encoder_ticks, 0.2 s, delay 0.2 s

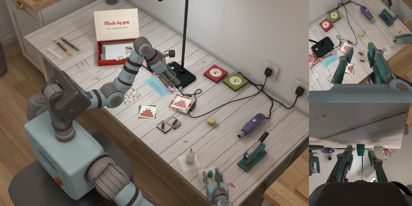R joints 20 32 55 99 -68 88, 496 -285 31, 56 73 -39, -79 61 1, 44. L joints 70 -14 75 9 -114 160, 579 44 328, 45 -32 -83, -60 -80 -2, 40. Torso joints 304. Camera -310 -784 1527, 46 49 -75, 73 -69 0
2277,2412,2671,3180,1273,3051,44,2844,1887,2898,2148,753,3872,40,304

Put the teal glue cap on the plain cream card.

2235,2530,2767,3285,1210,3064,44,2844,1888,2897,2149,754,3872,40,304
